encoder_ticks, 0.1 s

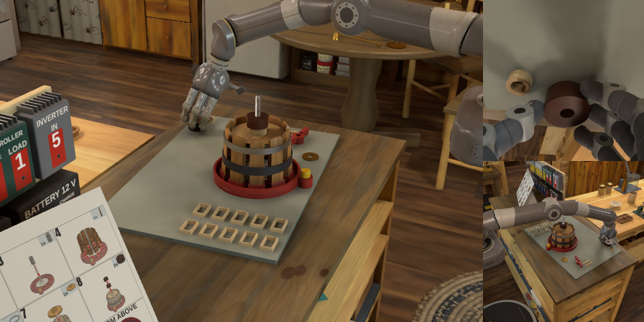R joints 12 79 2 34 -6 58 -132, 899 -128 47, 33 10 -94, -17 98 5, 47, tips 0 -33 175, 30 27 177, 0 38 178, -30 24 176. Torso joints 840. Base. Camera 78 1393 806, 36 -81 -46, -91 -41 1
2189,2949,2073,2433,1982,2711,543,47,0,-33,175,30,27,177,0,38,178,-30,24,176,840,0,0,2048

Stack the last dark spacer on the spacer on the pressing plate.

2188,2879,2077,2521,1986,2686,553,32,0,-21,172,30,24,177,0,20,175,-30,24,176,841,0,0,2048
